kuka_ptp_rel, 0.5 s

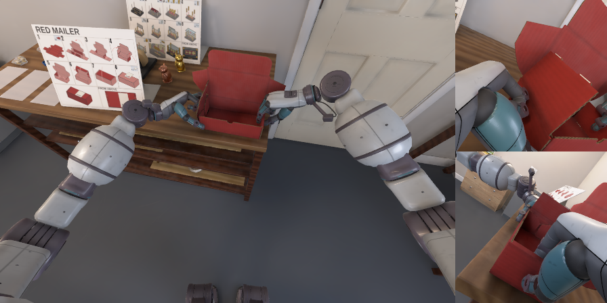R joints 60 40 -30 99 95 -68 -55, 695 -123 827, 6 36 -93, 13 92 37, 0, tips 22 47 152, 24 73 155, 9 56 79. L joints 49 37 -24 96 97 -46 11, 729 108 824, -15 -89 -43, -97 21 -9, 75, tips 21 1 153, 30 -50 81, 8 -138 153. Torso joints 406. Base. Camera 216 2 1344, 54 2 -84, 3 -100 0

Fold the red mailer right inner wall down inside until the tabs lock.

R: PTP_REL {A1 -0.76, A2 -0.48, A3 -0.21, A4 -1.08, A5 -0.23, A6 0.42, A7 -1.45}
L: PTP_REL {A1 0.11, A2 -0.09, A3 -0.06, A4 -0.24, A5 0.03, A6 -0.06, A7 -0.08}
L: GRIP(60.3)
